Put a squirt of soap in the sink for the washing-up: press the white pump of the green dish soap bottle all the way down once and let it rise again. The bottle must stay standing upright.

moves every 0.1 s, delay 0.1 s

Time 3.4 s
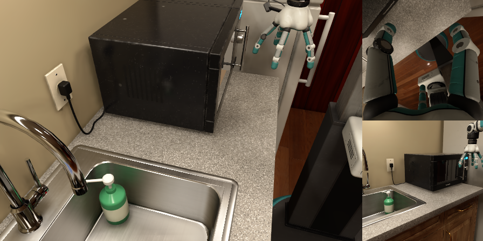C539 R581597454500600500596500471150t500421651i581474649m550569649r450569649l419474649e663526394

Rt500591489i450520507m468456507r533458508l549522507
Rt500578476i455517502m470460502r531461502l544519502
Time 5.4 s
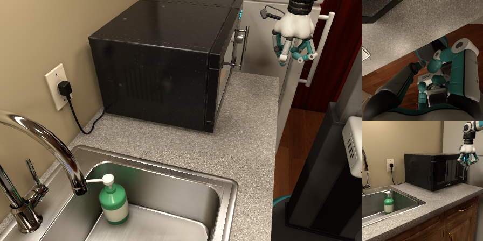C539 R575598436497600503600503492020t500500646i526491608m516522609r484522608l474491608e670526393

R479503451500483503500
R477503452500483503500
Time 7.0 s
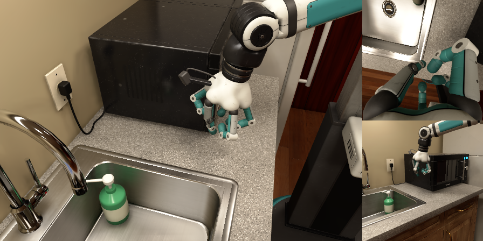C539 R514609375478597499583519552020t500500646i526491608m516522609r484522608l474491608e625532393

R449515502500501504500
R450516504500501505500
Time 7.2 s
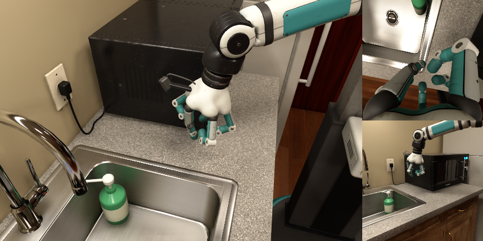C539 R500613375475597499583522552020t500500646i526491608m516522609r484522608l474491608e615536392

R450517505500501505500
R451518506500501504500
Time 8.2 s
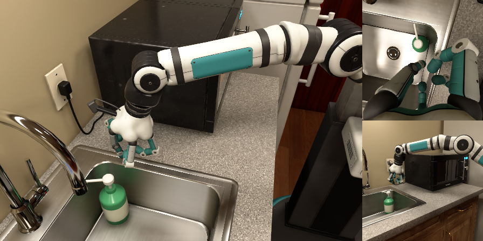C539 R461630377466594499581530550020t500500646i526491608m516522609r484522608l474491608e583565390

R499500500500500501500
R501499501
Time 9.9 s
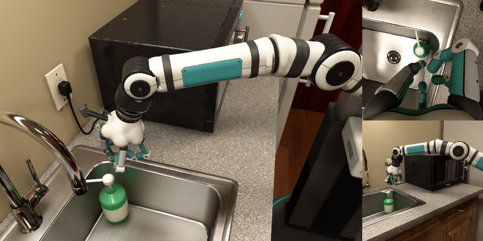C539 R454634374465594499581530550020t500500646i526491608m516522609r484522608l474491608e577577388

R489519496
R494518498500500501500
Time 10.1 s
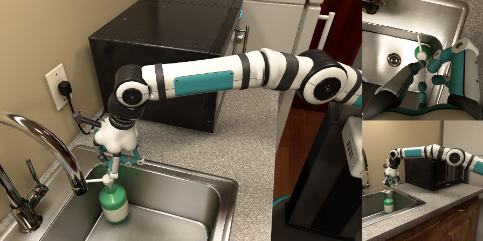C539 R452638373465594499581530550020t500500646i526491608m516522609r484522608l474491608e574584387

R498516499
R500512500
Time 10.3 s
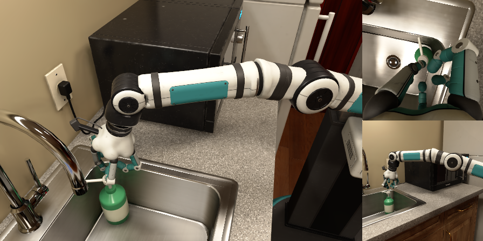C539 R450642373465594499581531550020t500500646i526491608m516522609r484522608l474491608e573586387

R501511500
R502510500
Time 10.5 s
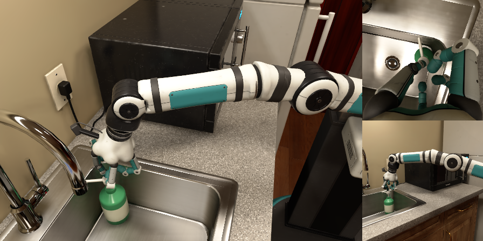C539 R450645373465594499581531550020t500500646i526491608m516522609r484522608l474491608e573586387

R502509500
R502510500
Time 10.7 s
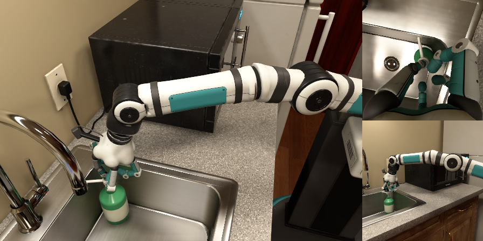C539 R450647373464593499581531550020t500500646i526491608m516522609r484522608l474491608e574586387

R502512500
R503513500
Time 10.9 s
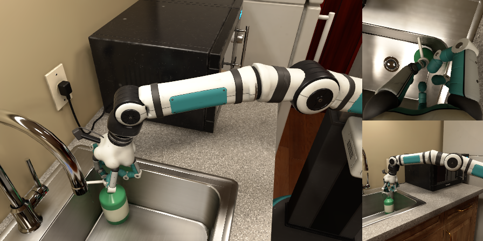C539 R450648373464593499581531550020t500500646i526491608m516522609r484522608l474491608e574586387

R503513499
R503513499
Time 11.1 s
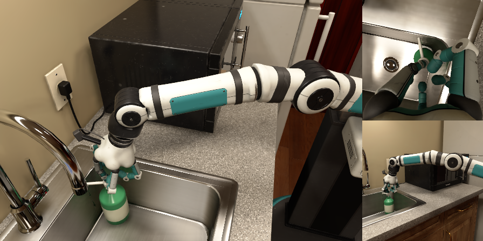C539 R450649373463593499580532550020t500500646i526491608m516522609r484522608l474491608e574585387

R503514499t500500501
Rt500500501
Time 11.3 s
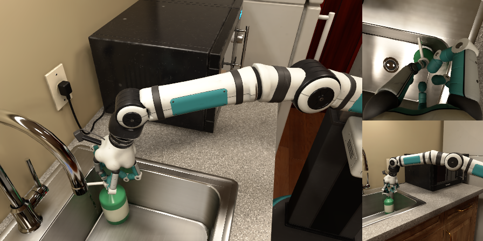C539 R450649373463593499580533550020t500500646i526491608m516522609r484522608l474491608e574585387

hold
hold
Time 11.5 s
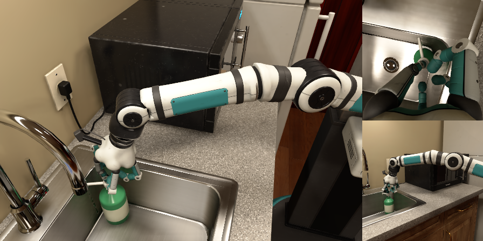C539 R450649373463593499580533550021t500501646i526491608m516522609r484522608l474491608e574585387

Rt500499501
R503513499
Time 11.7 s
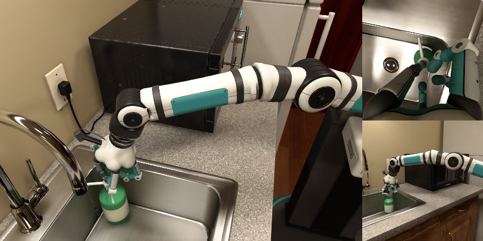C539 R450649373463593499580533550021t500501646i526491608m516522609r484522608l474491608e574585387

R503510500
R502505500t500502499
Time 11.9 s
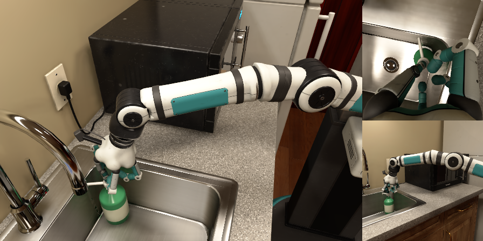C539 R450649373463593499580532550021t500501647i526491608m516522609r484522608l474491608e574585387

R502499500t500497501
R502494500t500503497
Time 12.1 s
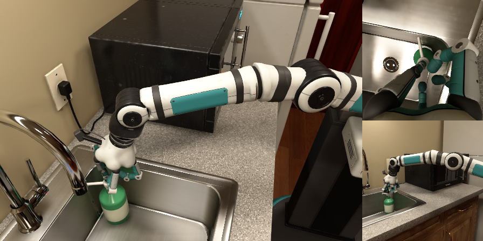C539 R450648373464593499580532550021t500501647i526491608m516522609r484522608l474491608e574585387

R502490500t500496501
R502486501
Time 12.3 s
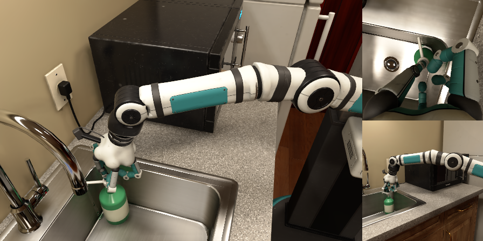C539 R450646373464593499581531550021t500501646i526491608m516522609r484522608l474491608e574586387

R504481502t500497501
R507475504t500501500
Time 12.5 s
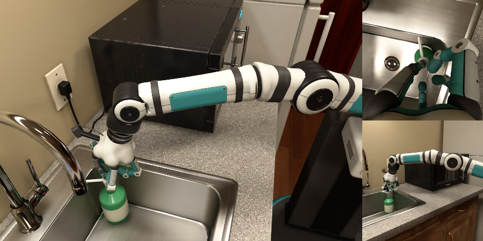C539 R451642373465594499581531550021t500498647i526491608m516522609r484522608l474491608e574585387

R513472508t500502499
R519470512
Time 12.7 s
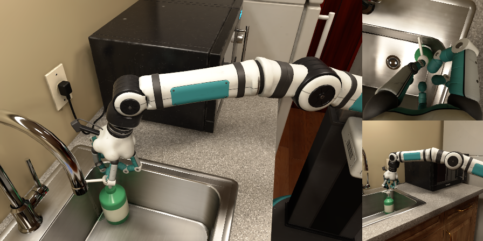C539 R453637374465594499581531550021t500499647i526491608m516522609r484522608l474491608e576578388

R526468516
R530470519
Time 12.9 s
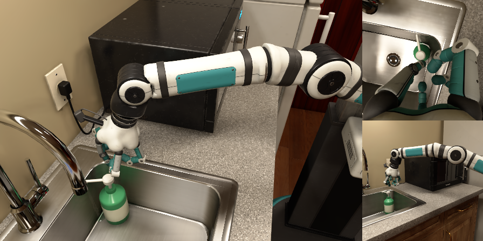C539 R458630378464593499581531550020t500500646i526491608m516522609r484522608l474491608e582568390

R529474518
R524480515
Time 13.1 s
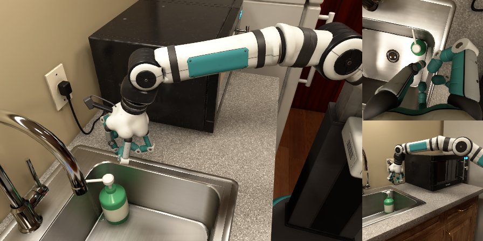C539 R464624382464593499581531550020t500500646i526491608m516522609r484522608l474491608e588559392

R518486511
R513491507
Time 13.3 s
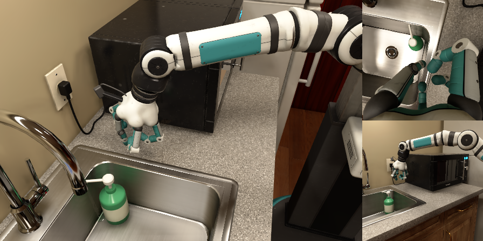C539 R467622384464593499581531550020t500500646i526491608m516522609r484522608l474491608e592554393

hold
hold
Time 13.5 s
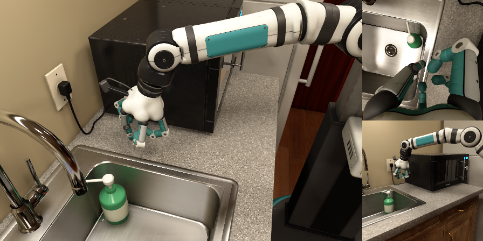C539 R470620385464593499581531550020t500500646i526491608m516522609r484522608l474491608e593553394

R501499500
hold
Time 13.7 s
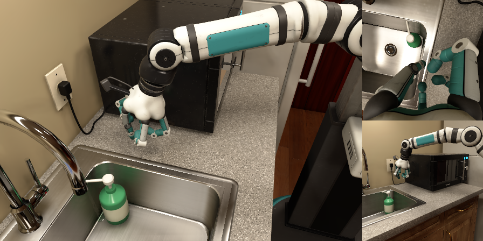C539 R469620385465594499581531550020t500500646i526491608m516522609r484522608l474491608e593553393

Rt500499501i500500501m500500501r500500501l500500501
Rt500484506i504499513m503504513r498504513l496499513
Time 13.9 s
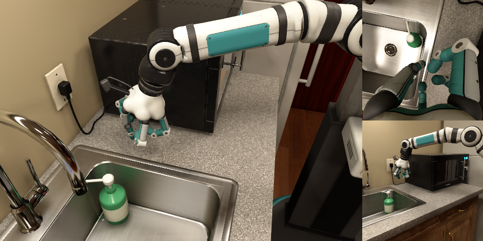C539 R470620385465594499581531550020t500500647i526491608m516522609r484522609l474491608e593553393

Rt500454510i521493532m513518532r487518532l479493532
Rt500431505i546485537m528539537r472539537l454485537
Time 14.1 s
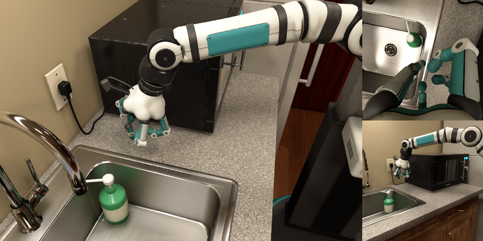C539 R470620385465594499581531550039t500483653i530490623m519526623r481526623l469490623e593553393

Rt500432496i554482524m533546524r467546524l446483524
Rm525534507
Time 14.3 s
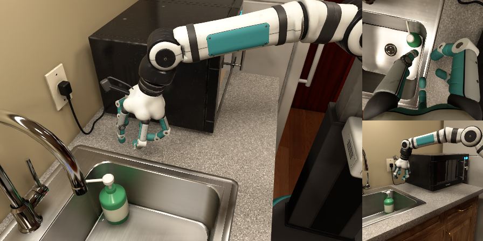C539 R469620385465594499581531550098t500445656i555482645m534547645r466547645l444482645e593553393

Rt500476492i520494499r488517499l480494499
hold
